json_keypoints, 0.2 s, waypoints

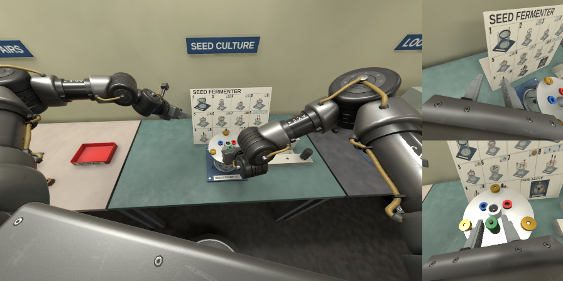R 508 10 183, 70 33 -64, 42 -91 -1, 38. L 632 270 246, 66 -25 -71, -35 -94 0, 43. Base. Camera 126 15 686, 63 13 -76, 20 -98 0
{"right": {"points": [424.5, -29.9, 259.8, 495.8, 36.4, 183.9, 520.3, -16.7, 183.1]}, "left": {"points": [552.0, 300.0, 330.4, 620.5, 240.9, 245.6, 642.5, 299.4, 245.6]}, "base": [0.0, 0.0, 0.000]}

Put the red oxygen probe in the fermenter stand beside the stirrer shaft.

{"right": {"points": [422.7, -30.3, 266.7, 494.0, 36.1, 190.7, 518.6, -16.9, 189.9]}, "left": {"points": [551.7, 300.2, 330.2, 620.3, 241.0, 245.5, 642.2, 299.6, 245.5]}}
